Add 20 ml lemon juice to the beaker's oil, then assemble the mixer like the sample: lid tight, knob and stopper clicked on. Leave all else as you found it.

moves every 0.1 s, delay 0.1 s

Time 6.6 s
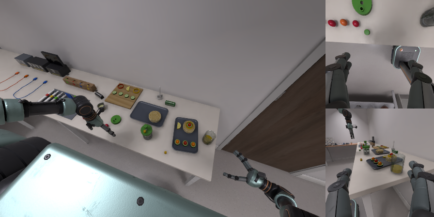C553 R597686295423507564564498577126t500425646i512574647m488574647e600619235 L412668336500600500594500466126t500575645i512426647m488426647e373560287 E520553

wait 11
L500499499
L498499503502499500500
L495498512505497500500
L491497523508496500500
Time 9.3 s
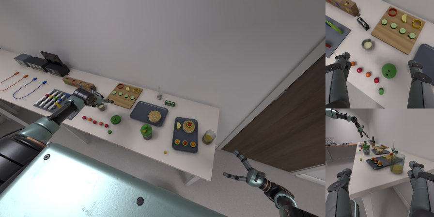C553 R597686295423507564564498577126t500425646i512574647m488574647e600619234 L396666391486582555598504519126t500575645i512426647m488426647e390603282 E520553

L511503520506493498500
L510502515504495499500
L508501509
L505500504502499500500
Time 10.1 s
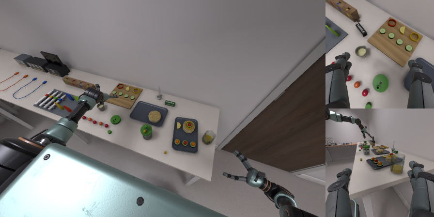C553 R597686295423507564564498577126t500425646i512574647m488574647e600619234 L401668398484579560596500526126t500575645i512426647m488426647e399610286 E520553

hold
L500498498
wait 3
R503502502498502498500t500506500i500494500m500494500 Lt500493500i500507500m500507500
R507503506496505497500t500512500i500488500m500488500 Lt500488500i500512500m500512500
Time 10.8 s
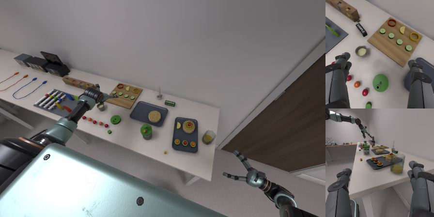C553 R597686295424507564564498577126t500425646i512573647m488573647e599619233 L401668398484579560596500526126t500575645i512426647m488426647e398609285 E520553

R512503510493509496500i500489500m500489500 Lt500488500i500512500m500512500
R516502515490512494500t500510499i500490499m500490499 Lt500491500i500511500m500511500
R522500520487515492500t500507500i500490500m500490500 Lt500493500i500511500m500511500
R526496525486517491500t500506500i500489500m500489500 Lt500495500i500511500m500511500
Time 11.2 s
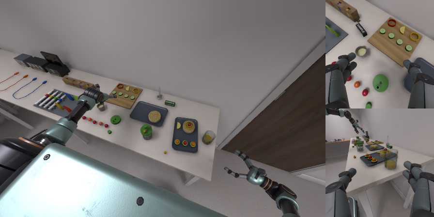C553 R602688301433521572573501568103t500439646i512559647m488559647e597623219 L401668398484579560596500526103t500561646i512441647m488441647e398609285 E520553

R530492529485518490500t500506500i500488500m500488500 Lt500495500i500511500m500511500
R531489532484519489500t500506500i500489499m500489499 Lt500494500i500511500m500511500
R528490530485517490500t500507500i500489494m500489494 Lt500492500i500504500m500504500
R523493525488515492500t500508500i500488489m500488489 Lt500491500i500504500m500504500
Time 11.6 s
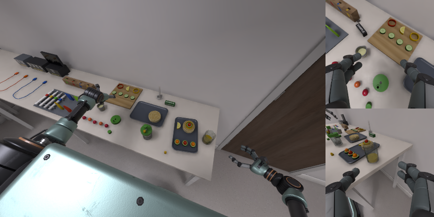C553 R613687311453542578586503550085t500445646i512547647m488547647e597622212 L401668398484579560596500526086t500556646i512452647m488452647e398609286 E520553

R516497518492511494500t500509499i500487485m500487485 Lt500491500i500502500m500502500
R510500512494507496500t500509495i500489489m500489489 Lt500498500i500505500m500505500
R505501506497504498500t500509492i500490494m500490494 Lt500502500i500501500m500501500
R502500502499502499500t500509488i500491498m500491498 Lt500498500i500501500m500501500
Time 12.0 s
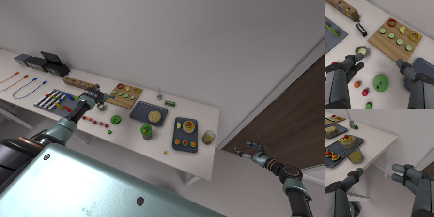C553 R621686320471557577594500535056t500457643i512530632m488530632e597623214 L401668398484579560596500526073t500547646i512457647m488457647e398609285 E520553

Rt500512488i500494500m500494500 Lt500495499i500504499m500504499
Rt500510492i500496500m500496500 Lt500483498i500513498m500513498
Rt500508496i500498500m500498500 Lt500500499i500499500m500499500
R500499499t500506499 Lt500502500
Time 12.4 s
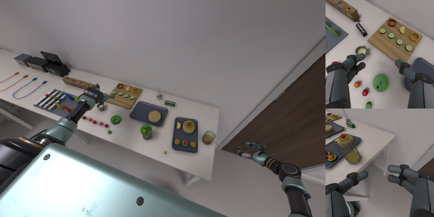C553 R622686320472557577594500534037t500469631i512523631m488523631e597623214 L401668398484579560596500526063t500542645i512461646m488461646e398609285 E520553

Rt500505500
R500498498t500504500
hold
hold
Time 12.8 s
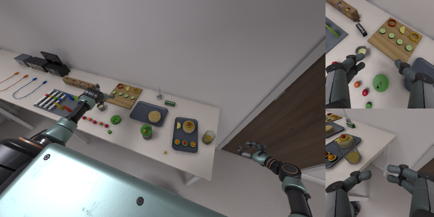C553 R622686320472557577594500534030t500475630i512522631m488522631e597623213 L401668398484579560596500526069t500543645i512458647m488458647e398609285 E520553

hold
L500498499
hold
Re502503499 Le499503501
R500498499e502506497 Le497505501
Re503509495 Le495506501
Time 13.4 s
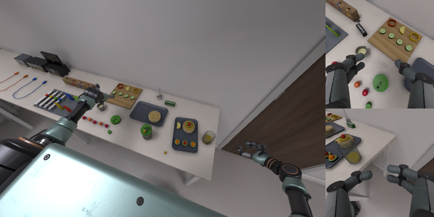C553 R622685320472557577594500534029t500476630i512522631m488522631e598623212 L401667398484579560596500526069t500543645i512457647m488457647e397609285 E520553

Re504510494 Le494507502
Re504512494 Le494508502
Re505513493 L500498499e492509502
Re506514493 Le492509502
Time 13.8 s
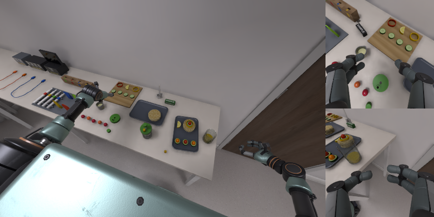C553 R622679320472557577594500534029t500476630i512522631m488522631e599622209 L401661398484579560596500526069t500543645i512457647m488457647e395607286 E520553

Re507515492 Le491510503
Re508516492 Le491510503
Re509516492 Le490510503
R500498499e509516493 Le490509504
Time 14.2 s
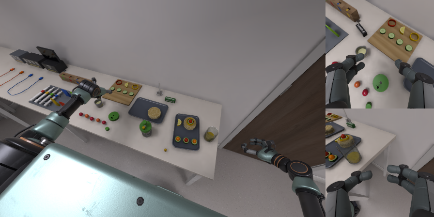C553 R622672320472557577594500534029t500476630i512522631m488522631e601620207 L401654398483579560596500526069t500543645i512457647m488457647e391603286 E520553

Re509514493 Le491509504
Re509514494 Le492508504
Re509514495 Le492508504
Re510513495 Le492508504
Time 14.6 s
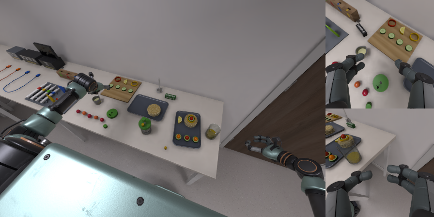C553 R622662320472557577594500534029t500476630i512522631m488522631e606617203 L401644398484579560596500526069t500543645i512457647m488457647e386596287 E520553

Re510514495 Le492508504
R500499499e510513495 Le493507504
Re510512496 Le493507504
Re510511496 Le493507504
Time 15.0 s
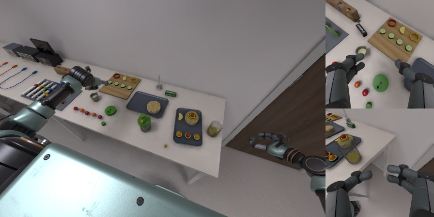C553 R622653320472557577594500534029t500476630i512522631m488522631e610613200 L401635398484579560596500526069t500543645i512457647m488457647e383590289 E520553

R500499499e509510497 Le495506503
Re507508498 L500499499e496506503
R500500499e506506499 Le498505502
Re504505500 Le499504502
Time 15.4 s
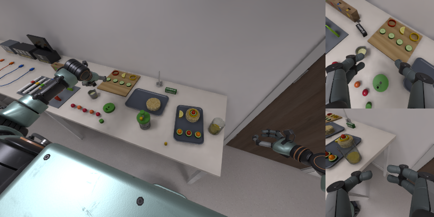C553 R622645320472557577594500534029t500476630i512522631m488522631e614609199 L401628398484579560596500526069t500543645i512457647m488457647e381584290 E520553

hold
Re502503500 L500500498e500503501
hold
hold
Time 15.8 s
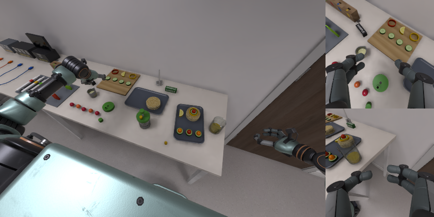C553 R622644320472557577594500534029t500476630i512522631m488522631e614607199 L401626398484579560596500526069t500543645i512457647m488457647e380583290 E520553

hold
hold
L494504499
L488511499
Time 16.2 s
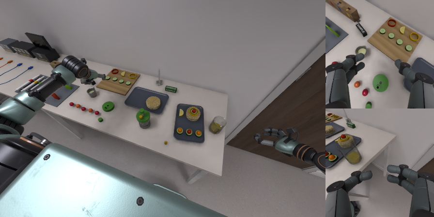C553 R622643320472557577594500534029t500476630i512522631m488522631e615607199 L400626398484579560596500526069t500543645i512457647m488457647e380582290 E520553

L479520498
L473527498
L467532498
L465534499500499499500
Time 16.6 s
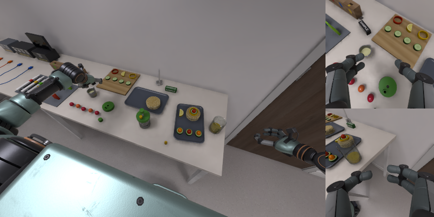C553 R622643320472557577594500534029t500476630i512522631m488522631e615607199 L392634398484579560597500526069t500543645i512457647m488457647e378580288 E520553

L467533499
L472528499
L479520498
L486513498
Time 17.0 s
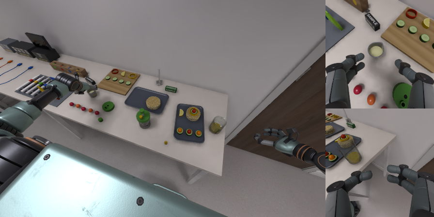C553 R622643320472557577594500534029t500476630i512522631m488522631e615607199 L378648398484579559596499527069t500543645i512457647m488457647e380586286 E520553

L493506498
L498501499
hold
hold
hold
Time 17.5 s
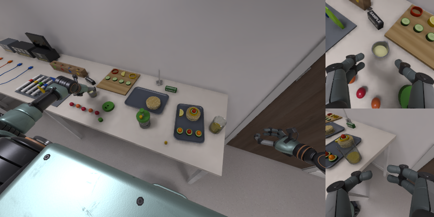C553 R622643320472557577594500534029t500476630i512522631m488522631e615607199 L376650398484579559596499527069t500543645i512457647m488457647e380587286 E520553

L499504504500499501500
L499509510500497501500
L498517516500497500500
L496521519500497500500
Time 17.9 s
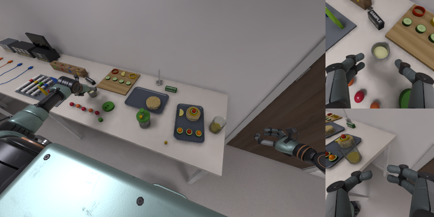C553 R622643320472557577594500534029t500476630i512522631m488522631e615607199 L376654402482579559595500530069t500543645i512457647m488457647e387594290 E520553

L496521516
L497517513
L496513509
L497510507
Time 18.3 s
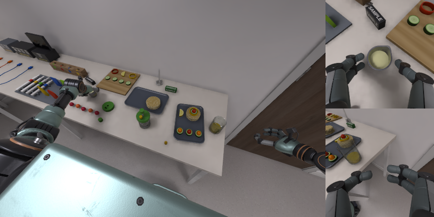C553 R622643320472557577594500534029t500476630i512522631m488522631e615607199 L374661408481579558595500531069t500543645i512457647m488457647e395600295 E520553

hold
L500501501
hold
hold
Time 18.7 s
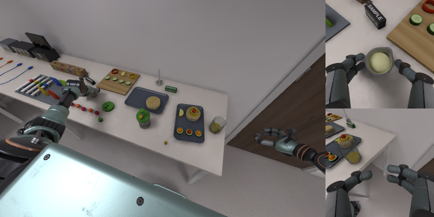C553 R622643320472557577594500534029t500476630i512522631m488522631e615607199 L374663410481579558595500531069t500543645i512457647m488457647e398601298 E520553

hold
Lt500495500i500505500m500505500
hold
Lt500495500i500505500m500505500
Lt500495500i500505500m500505500
Lt500495500i500505500m500505500
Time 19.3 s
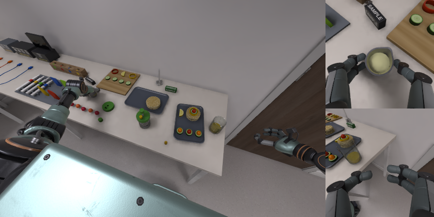C553 R622643320472557577594500534029t500476630i512522631m488522631e615607199 L374663409481579558595500531060t500539645i512462647m488462647e398601298 E520553

Lt500495500i500505500m500505500
Lt500495500i500505500m500505500
Lt500495500i500505500m500505500
Lt500498500i500502500m500502500
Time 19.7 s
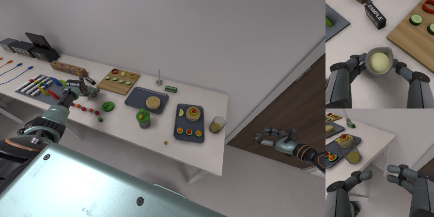C553 R622643320472557577594500534029t500476630i512522631m488522631e615607199 L374663409481579558595500531051t500534646i512466647m488466647e398601298 E520553

Lt500493499i500505499m500505499
Lt500488497i500509498m500509498
Lt500486497i500510498m500510498
Lt500485497i500511498m500511498
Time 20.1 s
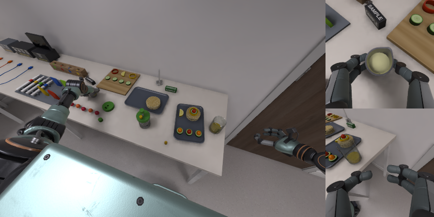C553 R622643320472557577594500534029t500476630i512522631m488522631e615607199 L374663409481579558595500531049t500533645i512467647m488467647e398601298 E520553

hold
hold
L501491498
L503483499500501500500
